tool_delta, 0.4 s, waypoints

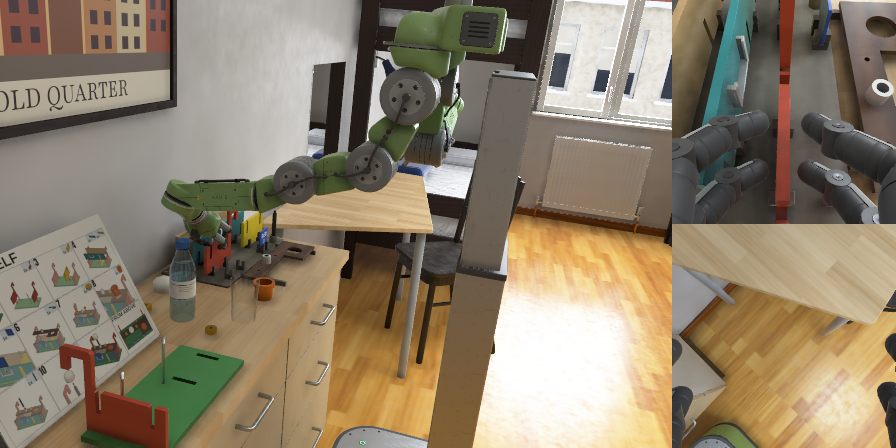R 347 436 2111, -25 90 36, 88 5 48, 126, tips 18 -74 147, 18 74 147, -18 74 147, -18 -74 147. L -284 586 1524, 21 67 71, 96 0 -28, 20, tips 18 18 146, 18 -18 146, -18 -18 147, -18 18 147. Base. Camera 686, 3 32 95, 100 -9 0

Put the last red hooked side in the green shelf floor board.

R501500499500500500500i500500500m500500500 L482498517500500500501t500500500i500500500m500500500r500501499 B500500500
